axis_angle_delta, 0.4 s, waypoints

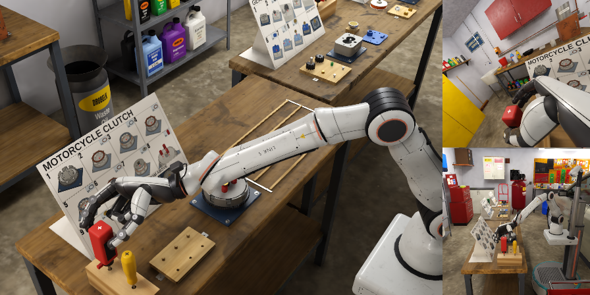R 671 586 205, 2 90 -44, 100 -3 0, 66, tips 21 23 177, 33 110 178, 9 110 178, -14 57 94, -30 56 84. Base. Camera -9 1026 1108, 46 -61 -65, -80 -61 0

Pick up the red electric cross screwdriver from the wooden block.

position: 0.0 0.0 0.0; gripper: 3.8; thumb: 0.2 2.1 0.0; index: -0.1 -1.2 -0.1; middle: -0.3 -1.3 -0.1; ring: 0.0 0.0 0.0; little: 0.0 0.0 0.0
base: 0.0 0.0 0.0
